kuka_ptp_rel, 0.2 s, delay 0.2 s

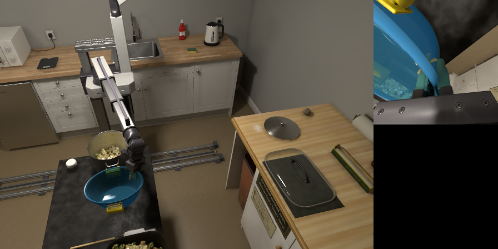R joints -13 232 232 -13 -81 -33, 930 156 1050, 20 -19 -96, -70 66 -27, 9. Torso joints 757. Base. Camera 1758 237 2107, -73 17 -67, 23 97 0

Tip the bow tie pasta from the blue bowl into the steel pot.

PTP_REL {A1 -0.02, A2 0.0, A3 0.0, A4 -0.07, A5 0.03, A6 0.03}
GRIP(0.0)
SET_torso({t1 -20.3})
